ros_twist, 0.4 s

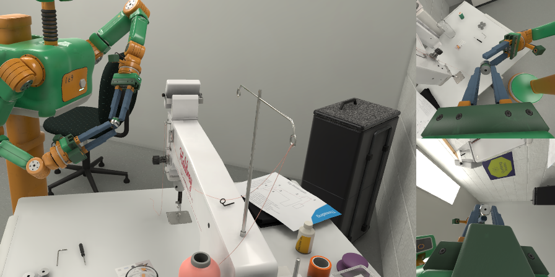R 304 -96 977, 70 54 47, 16 52 -84, 26. L 310 -58 1007, 9 -68 -73, -98 6 -18, 24. Camera 889 -1088 1451, -25 88 -39, 95 30 7

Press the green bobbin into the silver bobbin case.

right_twist: {linear: {x: -0.001, y: -0.001, z: 0.000}, angular: {x: 0.00, y: 0.00, z: 0.00}}
right_gripper: {position: 0.000}
left_twist: {linear: {x: -0.001, y: -0.011, z: -0.011}, angular: {x: -0.32, y: 0.02, z: -0.04}}
left_gripper: {position: 0.000}
